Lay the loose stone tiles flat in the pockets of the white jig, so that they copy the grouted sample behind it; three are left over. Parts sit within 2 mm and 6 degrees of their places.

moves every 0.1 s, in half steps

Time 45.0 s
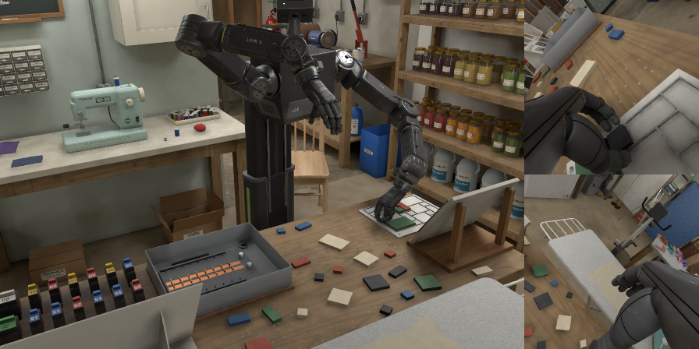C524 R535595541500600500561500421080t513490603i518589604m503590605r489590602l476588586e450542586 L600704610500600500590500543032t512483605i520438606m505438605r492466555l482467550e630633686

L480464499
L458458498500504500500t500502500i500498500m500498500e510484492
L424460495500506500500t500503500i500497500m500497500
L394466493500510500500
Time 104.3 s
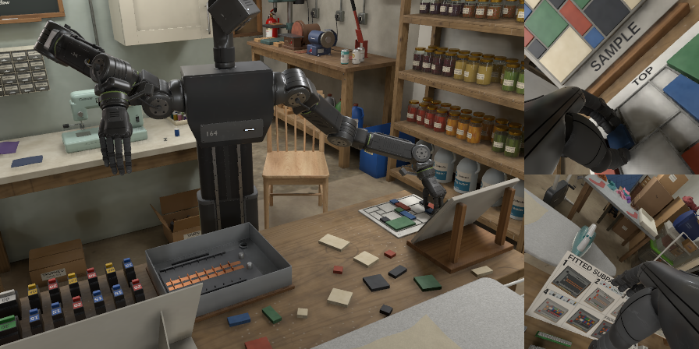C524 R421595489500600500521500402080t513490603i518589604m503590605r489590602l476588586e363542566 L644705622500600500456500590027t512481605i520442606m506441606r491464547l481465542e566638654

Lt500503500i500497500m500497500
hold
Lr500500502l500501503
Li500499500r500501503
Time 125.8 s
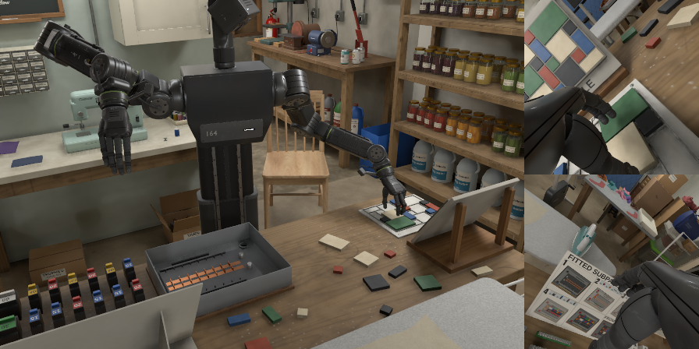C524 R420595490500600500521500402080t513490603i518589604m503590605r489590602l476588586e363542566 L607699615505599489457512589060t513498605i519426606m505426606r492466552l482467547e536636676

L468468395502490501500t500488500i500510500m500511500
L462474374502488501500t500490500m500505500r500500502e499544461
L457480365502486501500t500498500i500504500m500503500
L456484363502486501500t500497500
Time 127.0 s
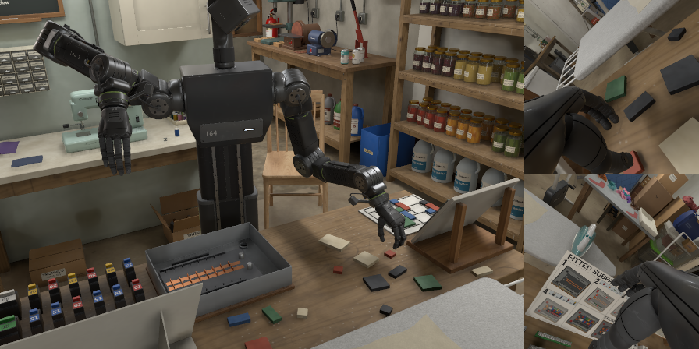C524 R420595489500600500521500402080t513490603i518589604m503590605r489590602l476588586e363542566 L588694552503600496438506578038t513486605i520436605m506435605r492466556l482467550e536661640

L456498363502486501500e514520382
L456500363502486501500e520512382
L456502363503486503500e511506378
L456504363501486504500e515496377
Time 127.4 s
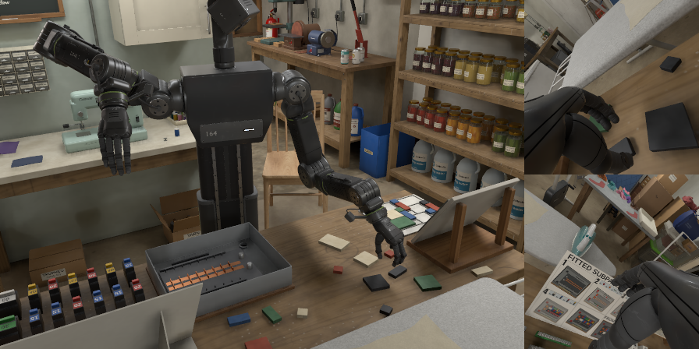C524 R420595489500600500521500402080t513490603i518589604m503590605r489590602l476588586e363542567 L581695531502600498432503573038t513486605i520435605m506435605r492466556l482467550e539663621

L457506365501486504500e510488376
L457508365501488502500e514480375
L458512368502488501500e513472378
L462514382501488502500e518466389
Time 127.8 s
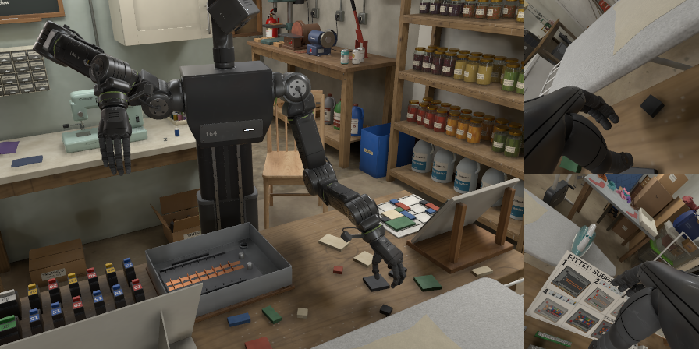C524 R420595489500600500521500402080t513490603i518589604m503590605r489590602l476588586e363542567 L574697509501600500427501568038t513486605i520435605m506435605r492466556l482467550e540661602

L467516401501490502500e512466405
L478516429e505472430
L485516456500496500500e498482451
L493512477
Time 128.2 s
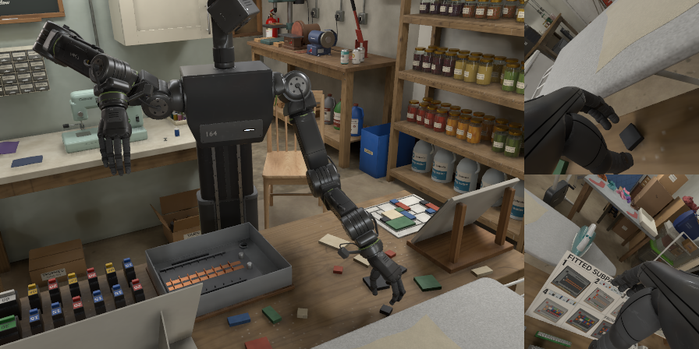C524 R420595489500600500521500402080t513490603i518589604m503590605r489590602l476588586e363542567 L571699498500600500424500565038t513486605i520435605m506435605r492466556l482467550e542656589

hold
L499502498
hold
hold
hold
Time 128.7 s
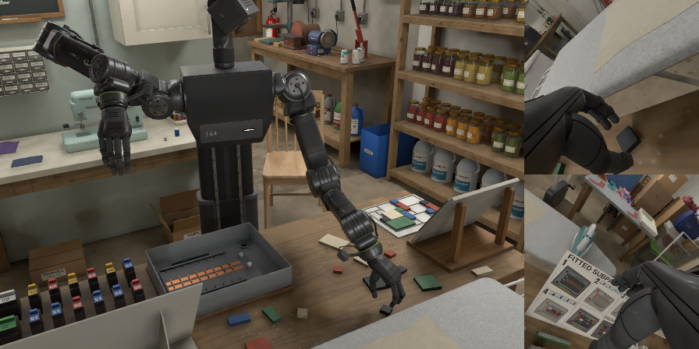C524 R420595489500600500521500402080t513490603i518589604m503590605r489590602l476588586e363542567 L570700497501600500424500565038t513486605i520435605m506435605r492466556l482467550e541656587

L506510498499490502500e505492488
L513522494499482502500e510486478
L513528494499482502500e510486478
L510530497
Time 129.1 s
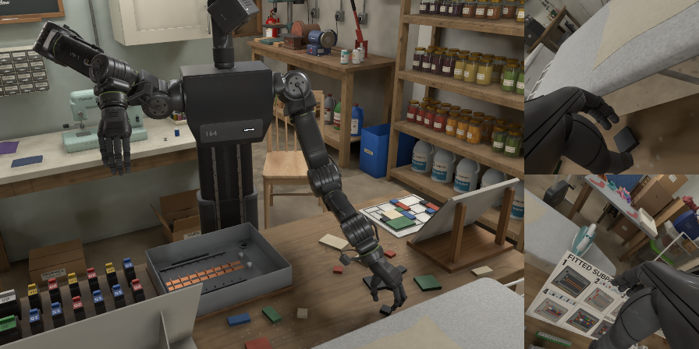C524 R420595489500600500521500402080t513490603i518589604m503590605r489590602l476588586e363542567 L572703496500600500420500560038t513486605i520435605m506435605r492466556l482467550e542654586

L504524499
L502520501t500496500i500503500m500503500
L501514502t500490500i500509500m500508500
L501508502t500497500i500502500m500502500
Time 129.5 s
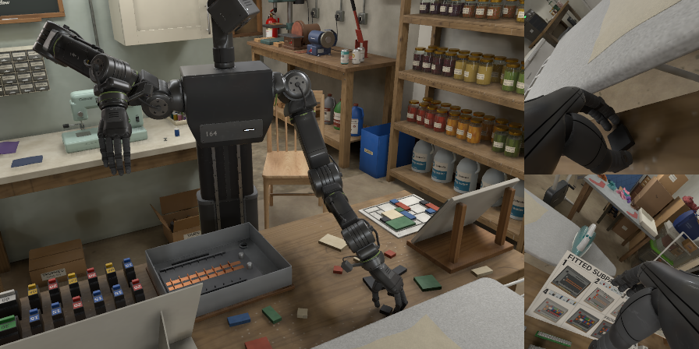C524 R420595489500600500521500402080t513490603i518589604m503590605r489590602l476588586e363542567 L572706496499600500419500558031t513482605i520439606m506439605r492466556l482467550e543654585

Lt500492498i499503499m500503499r500500499l500500499
Lt500496500i500505500m500504500
Li500505500r499500500
Lt500499500i500499500m499500500
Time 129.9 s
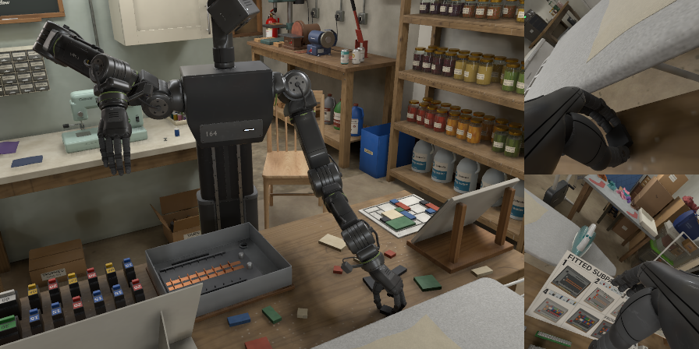C524 R420595489500600500521500402080t513490603i518589604m503590605r489590602l476588586e363542567 L572707495499600499419500558024t513479605i520443606m506442606r492466555l482467550e542654584

Lt500493498i499500499m500501499r500500499
Lt501488496i499503499m500503498r501500497l500500498
L501498502t501487496i499506498m500505498l501500498
L501488504i500508499m500507498
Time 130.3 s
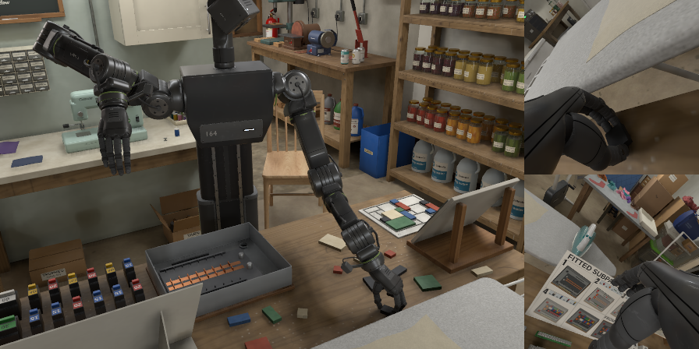C524 R420595489500600500521500402080t513490603i518589604m503590605r489590602l476588586e363542567 L572707495499600500419500558022t513476604i520441605m505441605r492466553l482467548e542654584

L500474508500502500500r500500498l501499498
L504460528501508502500r500500498l500500498
L509452552503518503500i499507498r500500498l500500498
L520448584504526505500t501488497r500500498l500500498
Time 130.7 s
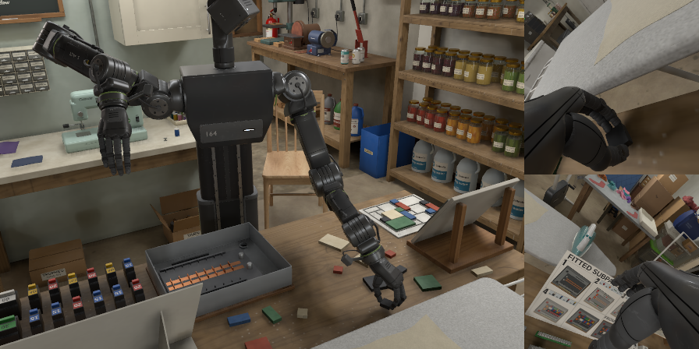C524 R420595489500600500521500402080t513490603i518589604m503590605r489590602l476588586e363542567 L572702498499600500421499561022t513477604i520442606m506442605r492466551l482467546e544655589

L528446613506534505500
L536448631506538507500m499506498r499499498l500499498
L538452641508540506500
L541458644508538506500
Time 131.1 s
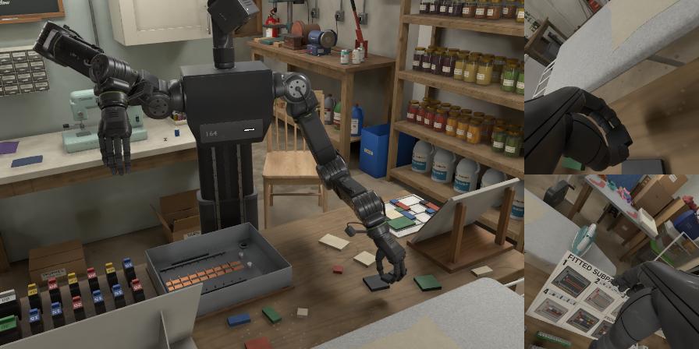C524 R420595489500600500521500402080t513490603i518589604m503590605r489590602l476588586e363542567 L577694517496600503433495574022t513477604i520442605m505442605r492466548l482466544e553657608

L544462646508536506500
L546466645508532506500r500499499l500499499
L548468646507530504500
L550472646507528504500
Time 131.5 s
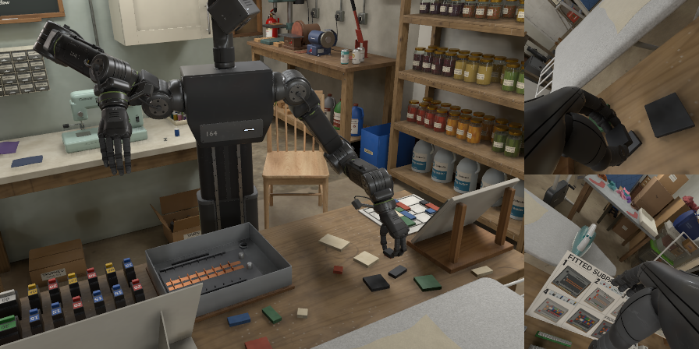C524 R420595489500600500521500402080t513490603i518589604m503590605r489590602l476588586e363542567 L584689539495600507447491585022t513477604i520442605m505442605r491465547l482465543e562652630

L552476645507526504500
L554480645507522504500
L556482644507520504500
L558486644507516502500
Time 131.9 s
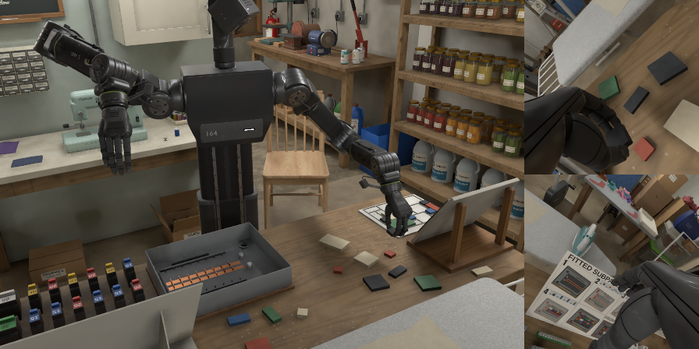C524 R420595489500600500521500402080t513490603i518589604m503590605r489590602l476588586e363542566 L593686562494599511459487590022t513477604i520442605m505442605r491465547l482465543e566641650

L560490643507514502500
L562494644507510502500
L564498644507508502500
L566502643
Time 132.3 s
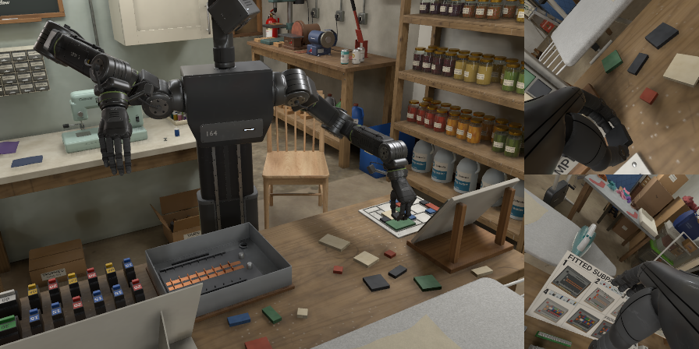C524 R420595489500600500521500402080t513490603i518589604m503590605r489590602l476588586e363542566 L602685584493599515465484592022t513477604i520442605m505442605r491465547l482465543e563633664

L568508643506502500500e460482549
L569514640504498501500e462494534
L571520638506494500500e470498525
L574530633504490501500
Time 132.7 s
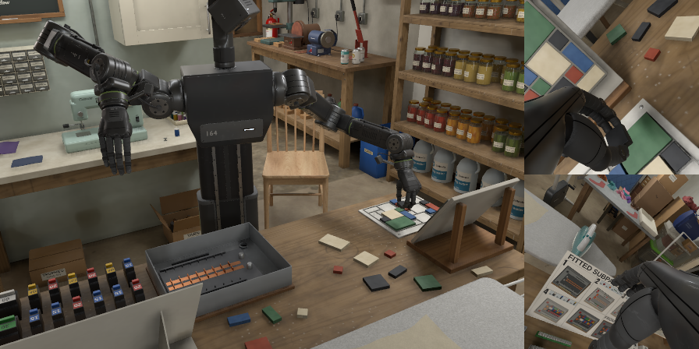C524 R420595489500600500521500402080t513490603i518589604m503590605r489590602l476588586e363542566 L613687606493598517465482592022t513477604i520442605m505442605r491465547l482465543e557630671

L577542623504488501500
L572552598504486501500
L561560568504486499500
L542554532
